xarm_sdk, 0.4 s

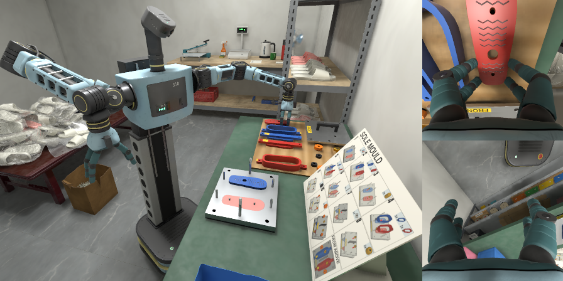R 303 -359 198, 0 0 -100, 0 100 0, 112, tips 19 -66 131, 19 66 131, -19 66 131, -19 -66 131. L 349 635 42, 0 0 -100, -46 89 0, 47, tips 19 32 130, 19 -31 131, -19 -28 131, -19 29 131. Base. Camera 953 -526 603, -65 59 -48, 69 72 -3
right.set_servo_cartesian([302.8, -358.6, 197.7, -179.9, -0.1, 179.9])
right.set_gripper_position(850)
right.move_thumb(18.6, -65.8, 131.2)
right.move_index(18.6, 65.7, 131.2)
right.move_middle(-18.6, 65.7, 131.2)
right.move_ring(-18.6, -65.7, 131.2)
left.set_servo_cartesian([348.9, 634.8, 42.1, -180.0, 0.3, -152.8])
left.set_gripper_position(356)
left.move_thumb(18.7, 31.7, 130.4)
left.move_index(18.6, -31.3, 130.6)
left.move_middle(-18.6, -27.5, 130.6)
left.move_ring(-18.6, 29.1, 130.6)
base.move(0.0, 0.0, 0.0)

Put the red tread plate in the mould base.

right.set_servo_cartesian([302.3, -359.5, 197.5, -180.0, -0.1, 179.9])
left.set_servo_cartesian([348.4, 634.4, 91.6, -180.0, 0.1, -152.8])
left.set_gripper_position(243)
left.move_thumb(18.7, 15.9, 127.3)
left.move_index(18.6, -6.1, 123.7)
left.move_middle(-18.6, -3.4, 122.7)
left.move_ring(-18.6, 5.7, 123.8)
base.move(-0.1, -0.2, 0.0)
